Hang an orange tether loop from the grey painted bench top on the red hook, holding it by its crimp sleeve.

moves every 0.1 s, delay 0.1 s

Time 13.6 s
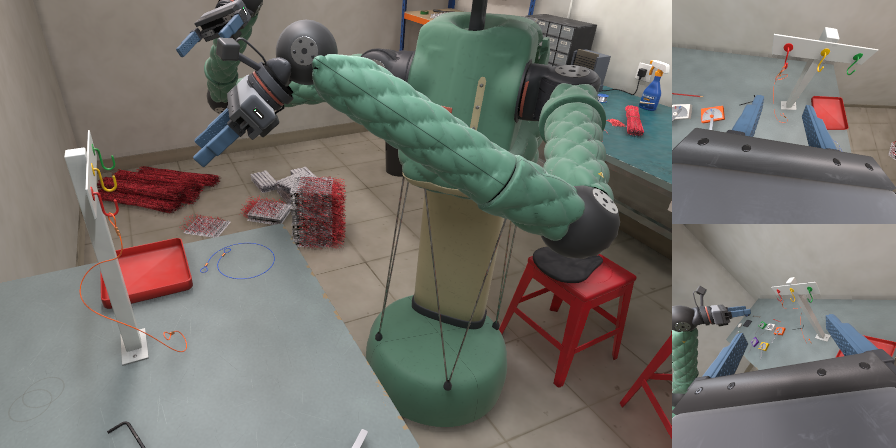C532 R429560512471529409414533538110e411627649 L446580422424563484480500598055e597607418

hold
hold
L503498501
hold
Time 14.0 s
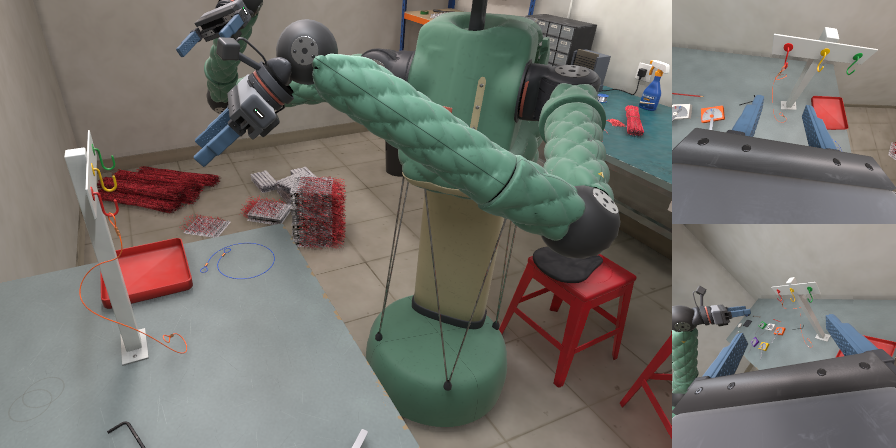C532 R429560513471529409414533538110e411627649 L446580422424563484480500598055e597607418

L502498501
hold
hold
hold
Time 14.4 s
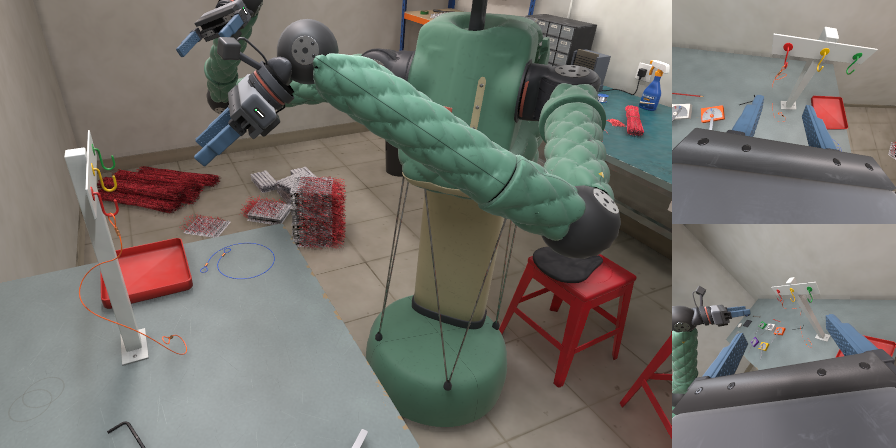C532 R429560513471529409414533538110e411627649 L447580422424563484480500598055e598607418

hold
hold
hold
hold
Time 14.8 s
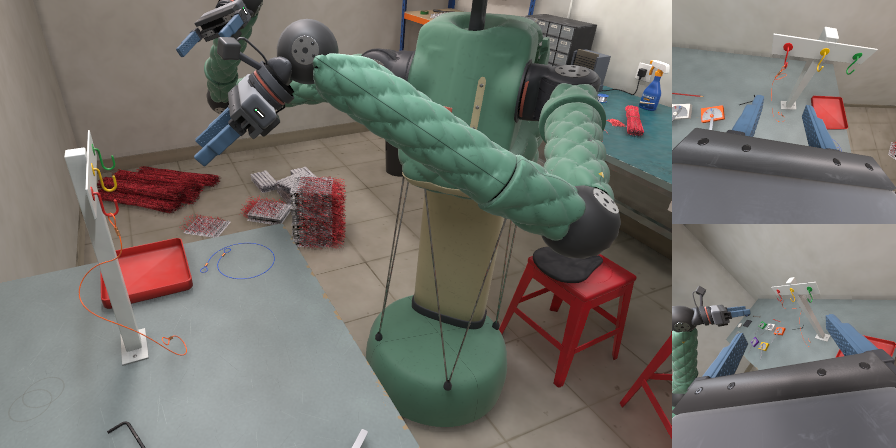C532 R429560513471529409414533538110e411627649 L447580422424563484480500598055e598607418

hold
hold
hold
hold
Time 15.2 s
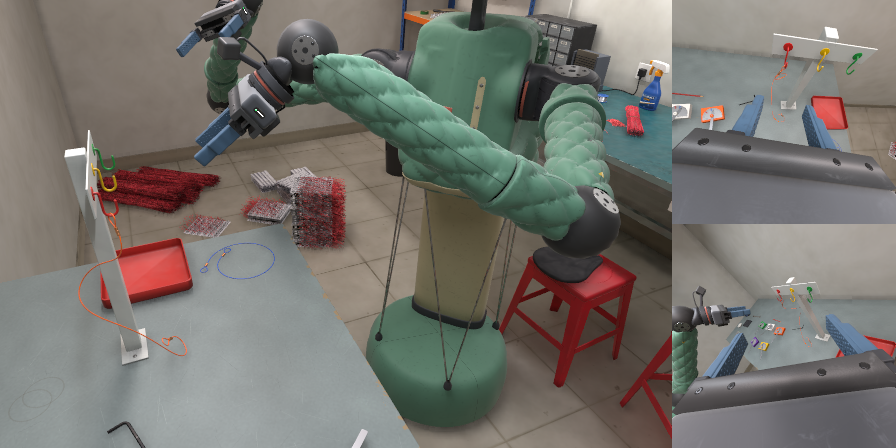C532 R429560513471529409414533538110e411627649 L447580422424563484480500598055e598607418

hold
hold
hold
hold
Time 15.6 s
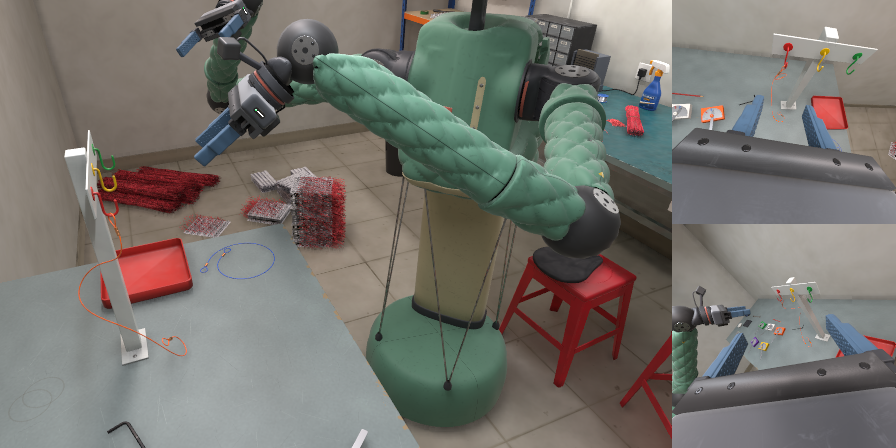C532 R429560513471529409414533538110e411627649 L447580422424563484480500598055e598607418

done
